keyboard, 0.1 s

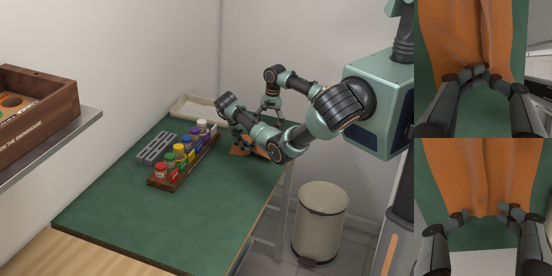R 276 1069 1777, -3 100 -2, -90 -2 44, 50, tips 0 -34 146, 12 33 146, -12 33 147. L 188 1065 1609, 43 89 14, 83 -33 -45, 0, tips 0 7 142, 12 -4 145, -12 -6 144. Base. Camera 1106, 1 54 84, 100 -2 0

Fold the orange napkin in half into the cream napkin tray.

R> f3
